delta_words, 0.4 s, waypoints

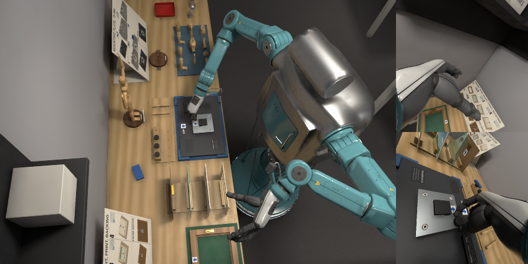R 22 1537 854, -1 100 -1, -60 -1 -80, 2, tips 0 34 124, 30 58 125, 6 45 69. L 119 982 224, -87 49 4, -1 -11 99, 96, tips 15 12 123, 21 -106 124, 4 -106 125. Base. Camera 1591, 2 90 44, 100 -3 0

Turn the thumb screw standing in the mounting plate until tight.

R right 0 close 2t513510499i493490497m500500499 L tipaway 0 B500500500
